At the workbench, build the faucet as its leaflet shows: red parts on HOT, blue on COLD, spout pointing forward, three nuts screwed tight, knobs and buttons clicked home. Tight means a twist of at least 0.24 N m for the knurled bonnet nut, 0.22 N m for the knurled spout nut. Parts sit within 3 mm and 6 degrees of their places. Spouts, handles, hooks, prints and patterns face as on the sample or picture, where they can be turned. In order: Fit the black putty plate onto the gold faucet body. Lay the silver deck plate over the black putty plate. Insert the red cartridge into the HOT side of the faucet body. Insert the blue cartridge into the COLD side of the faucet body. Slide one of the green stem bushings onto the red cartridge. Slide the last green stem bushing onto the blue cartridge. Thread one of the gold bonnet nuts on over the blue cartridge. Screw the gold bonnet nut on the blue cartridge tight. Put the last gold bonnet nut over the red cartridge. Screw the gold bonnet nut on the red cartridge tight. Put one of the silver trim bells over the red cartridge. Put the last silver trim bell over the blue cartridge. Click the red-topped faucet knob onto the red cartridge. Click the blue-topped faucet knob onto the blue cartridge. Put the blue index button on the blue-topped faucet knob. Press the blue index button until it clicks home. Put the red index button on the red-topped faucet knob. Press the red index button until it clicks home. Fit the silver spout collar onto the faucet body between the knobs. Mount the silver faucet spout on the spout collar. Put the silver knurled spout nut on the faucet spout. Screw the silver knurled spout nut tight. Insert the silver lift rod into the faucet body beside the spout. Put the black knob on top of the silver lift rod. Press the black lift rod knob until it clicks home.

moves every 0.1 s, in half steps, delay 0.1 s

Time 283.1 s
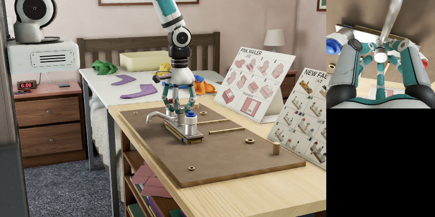C516 R517589568500600500517500599040t500472647i526491646m516523647r484523647l473491646e467439557

R499500499500392500500
R499500499500392500500
R499500499500392500500
R499502499500392500500
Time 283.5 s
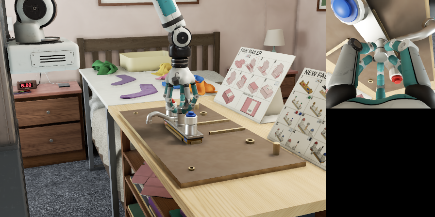C516 R517589568500600500442500581040t500472647i526491646m516523647r484523647l473491646e467439557

R499502499500392500500
R499502499500394500500
R497500497500408500500
R497500497500430500500
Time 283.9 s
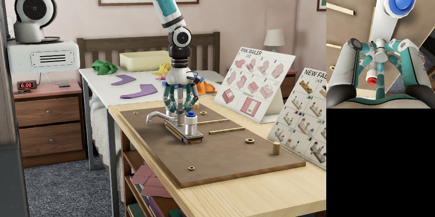C516 R517589568500600500402500520040t500472647i526491646m516523647r484523647l473491646e467439557

R500502497500458500500
R500502497
hold
hold
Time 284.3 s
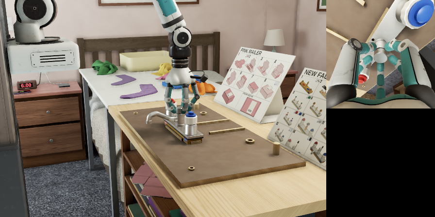C516 R517589568500600500400500501040t500472647i526491646m516523647r484523647l473491646e467439557

R499500499501504499500t500502500i498501500m498497500r502498500l502501500
R499500499501508499500t500505500i496501500m497495500r503495500l504501500
R499502499500514500500
R499502499500522500500t500505500i496501500m497495500r503495500l504501500
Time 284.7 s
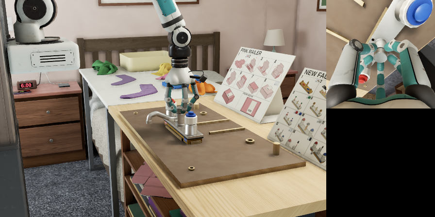C516 R517589568500600500400500507032t500476647i524492646m514519647r486519647l476492646e467439557

R499502499500542500500t500505500i496502500m496495500r504495500l504502500
R499500499500564500500t500505500i496502500m498497499r501499499l504502500
R499502499500586500500t500500499i495502500m499500499l501500500
R499502499500600500500t500502499i499500500m497498499r502497499
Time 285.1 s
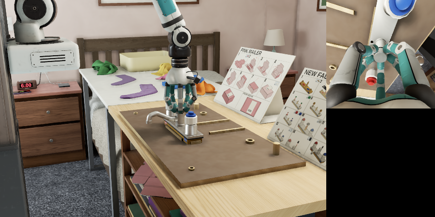C516 R517589568500600500413500549028t500478647i520494647m514517648r487519647l478493647e467439557

R499502499500608500500t500506497i494502497m493492496r506491496l507502497
R500502500500608500500t500510496i489503494m490488493r509486493l513504494
R500502500500608500500t500512494i485505491m488485490r511484490l516505491
R500502497500608500500t500512494l515505492
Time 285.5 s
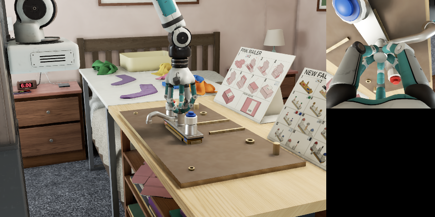C516 R517589568500600500473500596025t500479647i519493646m513516647r488517647l479494646e467439557

R500502497500608500500r510485491
R500500497500608500500m487487491l515504493
R500500497500608500500
R500500497500608500500
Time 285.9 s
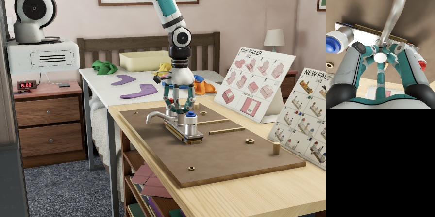C516 R517589568499600500550500587025t500480646i519494646m513515647r488517647l480494646e467439557

R500500497500608500500
R500500497500608500500
R500500497500608500500
R500500497500608500500
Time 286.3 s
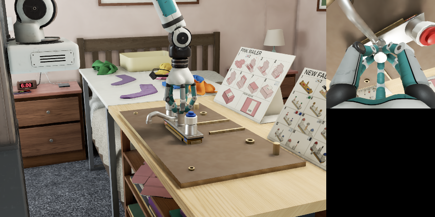C516 R517589568500600500599500515025t500479647i519494646m513515647r488517647l479494647e467439557

R499500496500608500500
R499500496500608500500
R499502496500608500500
R499502496500608500500
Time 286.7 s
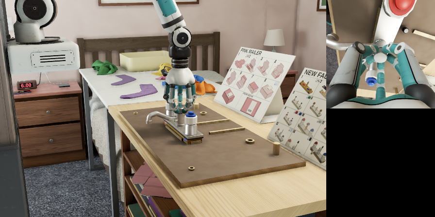C516 R517589568500600500586500448025t500479647i519494646m513515647r488517647l480494647e467439557

R499500496500608500500
R497500497500608500500i487506492m486488491r509485491l515503492
R497502497500608500500
R497500497500608500500
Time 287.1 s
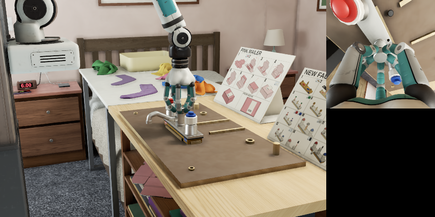C516 R517590568500600500523500403025t500479647i519494646m513516647r488517647l480493647e467439557

R497500497500608500500
R497502497500608500500
R497500497500608500500
R499500499500608500500r511486491l515505492
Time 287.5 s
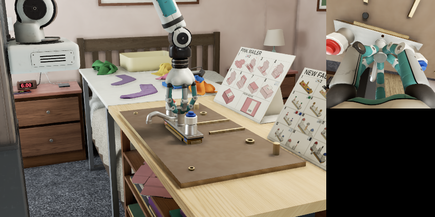C516 R517590568500600500447500415025t500479647i519494646m512516647r487517647l479493647e467439557

R499502499500608500500
R499500499500580500500
R499500499500538500500
R499500499500510500500
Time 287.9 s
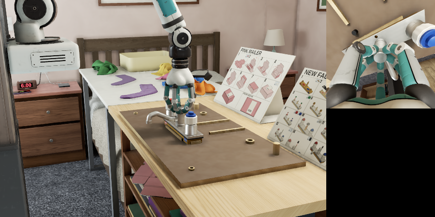C516 R517590568500600500410500457025t500480647i519494646m512516647r488517647l479493647e468439557

hold
hold
R499500499500496500500t500507497i491503496m492491495r507491495l510503495
R499500499500490500500t500502499i498501499m498498499r502498499l503501499
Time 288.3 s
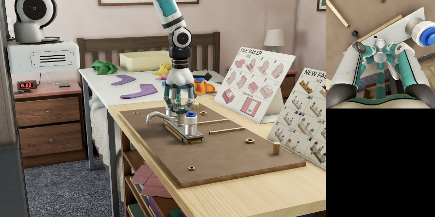C516 R517590568499600500410500456025t500479647i519494646m512516647r487517647l479493647e468439557

R497500500500476500500t500499500i501500500m501500500r500501500l499500500
R497502500500458500500
R499502499501430499500t500499499i500500499m500500499r500500499
R499502499501406499500i500500499m500501499r499501499l499500499
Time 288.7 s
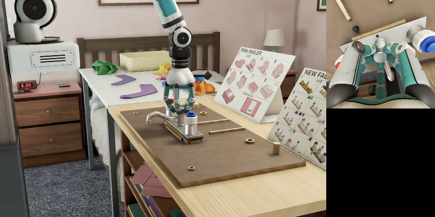C516 R517589568500600500428500430029t500478647i521494646m514517648r486518648l478493647e468439557

R499502499500394500500t500496500i503499500m502503500r498503500l496499500
R499502499500392500500t500494500i506497500m504507499r496506499l494498500
R499500499500392500500i507497500m503505499r497504499l496499500
R497500497501392499500t500498500i504498500r499502499
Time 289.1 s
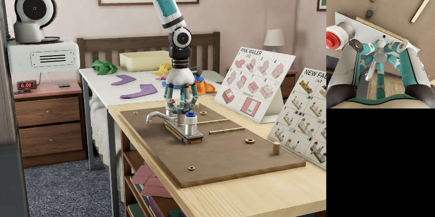C516 R517590568500600500498500400039t500472646i525492646m516522646r483522646l473491647e468439557

R499500499501392499500i501499500
R499502499500392500500
R499502499500392500500
R499502499500392500500m500499500
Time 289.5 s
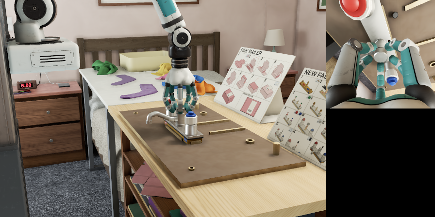C516 R517590568500600500570500429040t500472647i527491646m517523646r483523646l473491646e467439557

R500500497500392500500
R500500497500392500500
R499500499500392500500
R499502499500392500500
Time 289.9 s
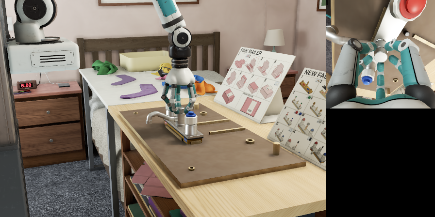C516 R517589568500600500600500500040t500472647i527491646m517522646r483523646l473491646e467439557

R499502499500392500500
R499502499500392500500
R499500499500392500500
R499500499500392500500
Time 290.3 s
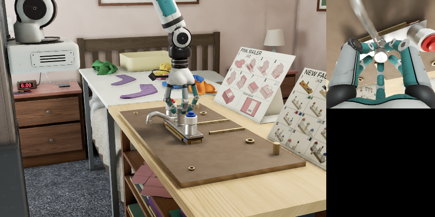C516 R517590568500600500570500572040t500472647i527491646m517522646r483523646l473491646e467439557

R499502499500392500500
R499502499500392500500
R499502499500392500500
R499500499500392500500
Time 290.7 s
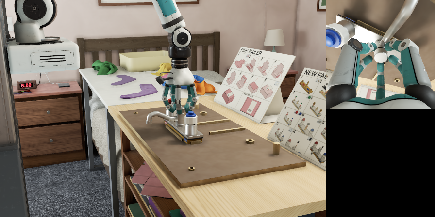C516 R517590568500600500497500600040t500472647i527491646m517522646r483523646l473491646e467439557

R499500499500392500500
R499500499500392500500
R499502499500392500500
R499502499500392500500
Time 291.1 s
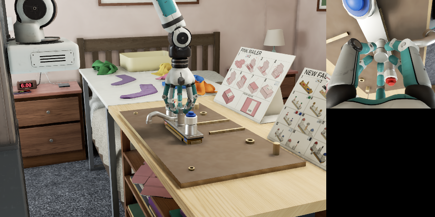C516 R517589568500600500427500568040t500472647i527491646m517522646r483523646l473491646e467439557

R499502499500394500500
R499500499500408500500
R497500497500430500500
R497502497501458501500
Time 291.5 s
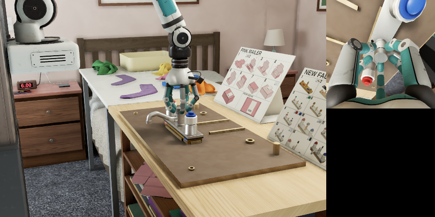C516 R517589568500600500400500508040t500472647i527491646m517522646r483523646l473491646e467439557

hold
R500502497501498499500
R499500499
hold
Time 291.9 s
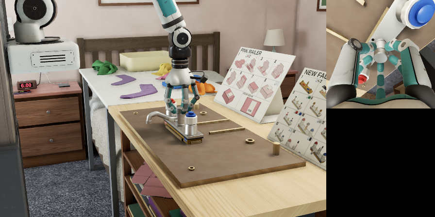C516 R517589568500600500400500501040t500472647i527491646m517522646r483523646l473491646e467439557

hold
hold
R499502499500504500500t500502500m499499500r501499500l502500500
R499502499500508500500t500505500i497501500m497497500r502497500l504501500
R499502499500512500500l504501500
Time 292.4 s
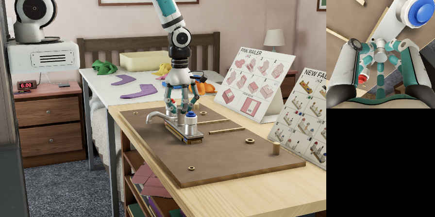C516 R517590568500600500400500503039t500473647i527491646m516522646r484522646l474491646e467439557

R500500497500520500500t500505500m497497500r502497500l504502500
R500500497500542500500t500505500i497501500m497497500r502497500l504502500
R499502499500566500500t500505500i497501500m498497500r502497500l504502500
R499502499500588500500t500501500i497501501m500501500r502497500l502500500
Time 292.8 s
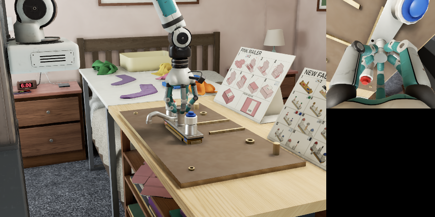C516 R517589568500600500404500527029t500479647i523492646m514519647r486519646l478494647e467439557

R499502499500600500500t500499500i496501501m500501500r499500500l500499500
R499502499500606500500i496502500r499500500
R499502499500608500500t500502499i499501499r500499499l502500499
R499502499500608500500t500508497i492504495m495493496r506492496l510503496
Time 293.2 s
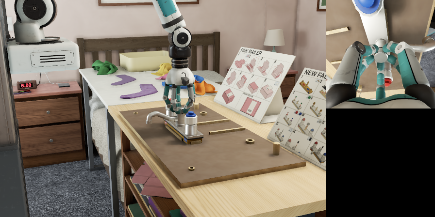C516 R517589568500600500446500584030t500478647i520492647m514519647r486519647l478493647e467439557

R499502499500608500500t500514493i484507490m489485491r511485491l518506491
R497502500500608500500t500518490i477509485m485480486r515479486l523507486
R497500500500608500500
R499500499500608500500m486481487
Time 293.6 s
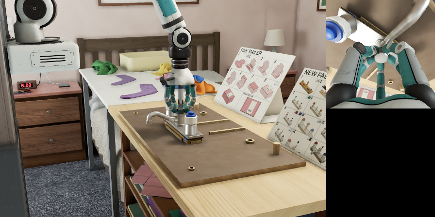C516 R517590568500600500522500597025t500481646i519492646m513517646r488517646l482494646e468440557

R500500500500608500500i479509487
R500500500500608500500
R500500500501608499500
R500500500501608499500
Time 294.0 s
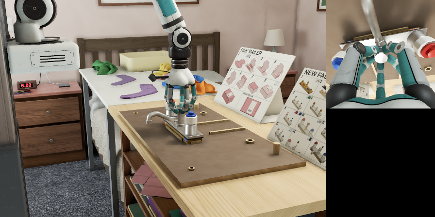C516 R517590568500600500585500552025t500481646i519492646m513517646r488517646l482494646e468440557

R500500500500610500500
R501500499500608500500
R501500499500608500500
R501500499500608500500
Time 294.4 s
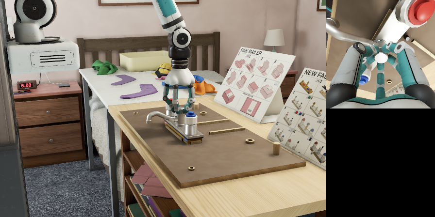C516 R517590568500600500597500476025t500481646i519492646m513517646r488517646l482494646e468440557

R500500497500608500500
R500500497501604499500i479511487m487482487r514481487l521508487
R500500497501588499500
R500500497500572500500
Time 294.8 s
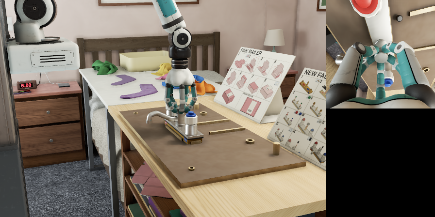C516 R517590568500600500553501415025t500481646i519492646m513517646r488517646l482494646e468440557

R500500497500564500500
R501500496499562499500
R500500494499560499500
R500500494500560500500
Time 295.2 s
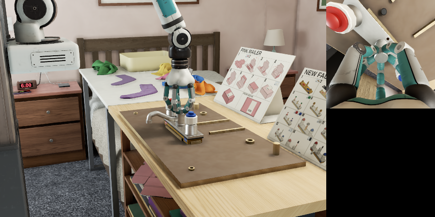C516 R517590568500600500503500400025t500481646i519491646m514517646r488517646l482495646e468440557

R500500494500562500500i479512487m485483487l521505487
R500500494500562500500
R500500494500562500500
R500500494500564500500
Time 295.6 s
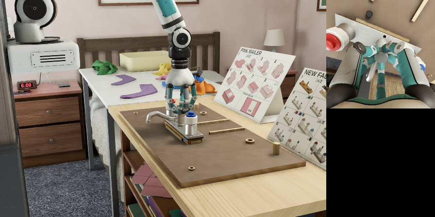C516 R517590568500600500465500406025t500481646i519491646m514516646r489518646l482495646e468440557

R500500494500564500500i480514486m483484487r511480486l522502487
R499500496500558500500m481486487r509478486l523499487
R497498494500544500500i482517487m480487487r507477487l523497487
R497498494500530500500m479488487l524496487
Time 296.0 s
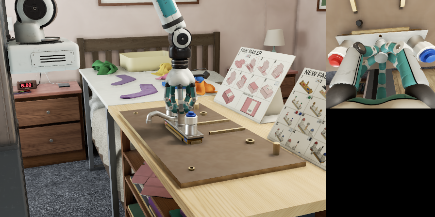C516 R517590568500600500430500429025t500481646i517489646m516514645r492519645l481498645e468440557

R497500494500524500500t501517490i483518487r506477487l524495487
R497498494500522500500t501517490i483519487m478489487r506476487l524494487
R497498494500524500500
R499500496500522500500t501517491i483520487m477489487r505476487l525493487
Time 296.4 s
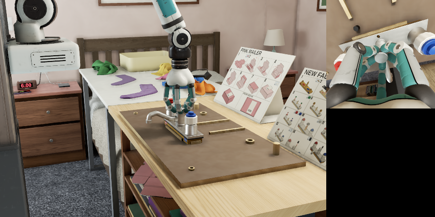C516 R517590568500600500419500441025t500481646i517489646m516514645r492519646l481497646e468440557

R499500499500496500500
Rt501517491i484521487m476490487r504475487l525491487
hold
R497502497500502500500t501517490i484521486m476490487r505475486l525492486
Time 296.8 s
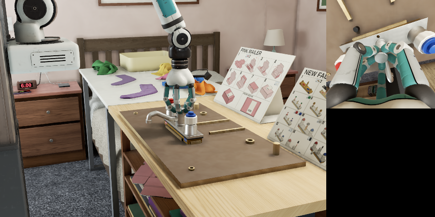C516 R517590568500600500420500441025t500481646i518491646m515515646r490518646l481496646e468440557

hold
R497500497t501512493i488515491m483492491r505482490l519495490
Rt500504498i496504498m495498498r501495498l506499498
R499498499t500499500i500499500m501500500r500501500l500501500
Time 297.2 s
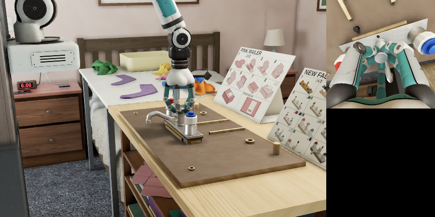C516 R517590568500600500420500440025t500481646i518491646m515515646r490519646l481496646e468440557

Ri501500500m500501500l500499500
R499494499m500501500r499500500l500499500
R499484499t500499500i501501500m499501500r499500500l500498500
R500470500t500497499i503501499m501503499r497502499l497498499
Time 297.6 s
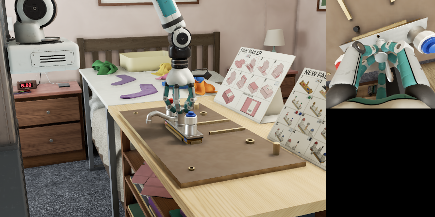C516 R517589568500600500419500441030t500478647i520489647m517517646r489521646l479496647e467439557

R501452510t500493499i506500499m502507499r495504499l494496499
R503444520t500494500i506501500m501507500r495503500
R503460523m500504501r496501501l496497501
R503480517i502501501m499501501
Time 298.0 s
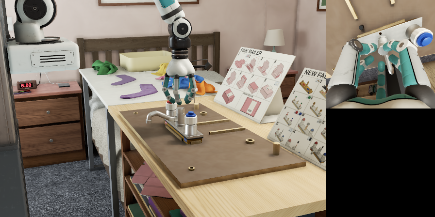C516 R518579571501600500419501441040t500472646i525490646m518523646r485523646l474492646e461433557

R503494509
hold
hold
hold
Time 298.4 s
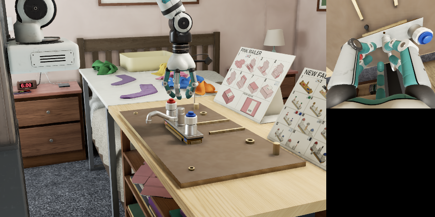C516 R518577573500600500419500441041t500472647i527491647m517523646r483523646l473492647e460433558

Rt500496502i506499502m502503502r498503502l495498502
Rt500480505i529491506m511516505r488516505l471490506
Rt500458505i555483501m524534505r475534505l446482501
Rt500446499i572477486m530542500r472539500l429477486
Ri559481479m526536495r474536495l442481479
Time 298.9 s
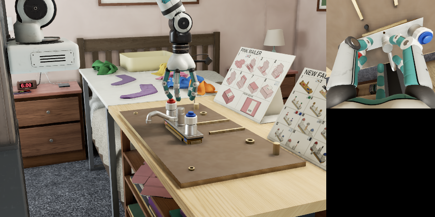C516 R518577573500600500419500441095t500443653i563480653m532544653r468544653l437480653e460433558

Rt500475494
Ri514495489l484495488
Ri507498494l492497493
Rt500501499r499501499
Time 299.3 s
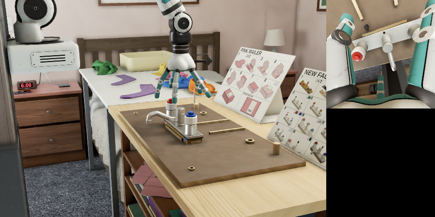C516 R518577573500600500419500441158t500409647i609465633m553572647r447572647l390464631e460433558

R500498506500498500500t500506500m498498500r502497500
R503494514t500509500m496494500r504494500l499500499
R508494537500494500500t500510500m494492500r506492500
R514496565500490500500t500510500m494491500r506492500
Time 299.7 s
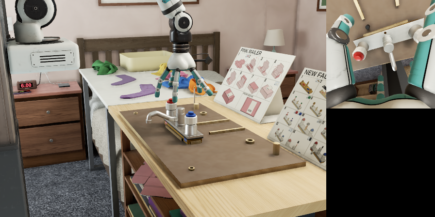C516 R519576577500600500420500440149t500418647i612464630m549567647r452567647l387463629e460433560

R519500588500486500500t500508500m494492500r506492500
R522502599500484500500t500507500m494492500r506492500
R523504603500484500500t500505500m494492500r506491500
R523506603500484500500t500506500m494492500r506492500
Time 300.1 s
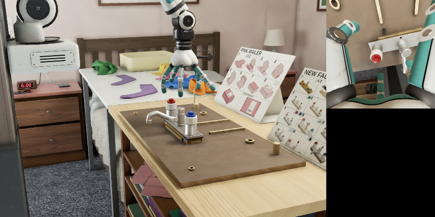C516 R523576595500600500427500432129t500427647i612464630m542558647r458558647l387463629e462438570

R523506603503484500500t500506500m494491500r506491500
R525506602503484500500t500507500m494491500r506491500
R525506602501484499500t500508500m493491500r506491500
R523508603501484499500t500508500m493491500r507491500
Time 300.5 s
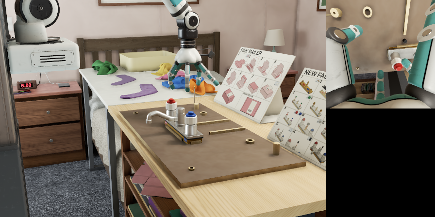C516 R528578618500600500435499424107t500434647i612464630m535548647r465548647l387463629e465447581

R523508603501484499500t500508500m493491500r507491500
R523508603500484500500t500508500m493491500r507491500
R522510596500486500500t500508500m493490500r507490500
R522512588503486500500t500509500m493490500r507490500
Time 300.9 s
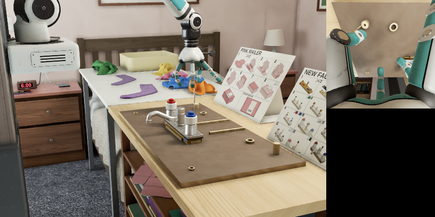C516 R533579640500600499445499417083t500444647i612464630m527538647r473538647l387463629e467460592

R515512567503490500500t500510500m493490500r507490500
R508510542501494499500t500511500m493490500r507490500
R503508520t500511499m493490499r507490499
R501502504501498499500t500512499m493490499r507490499
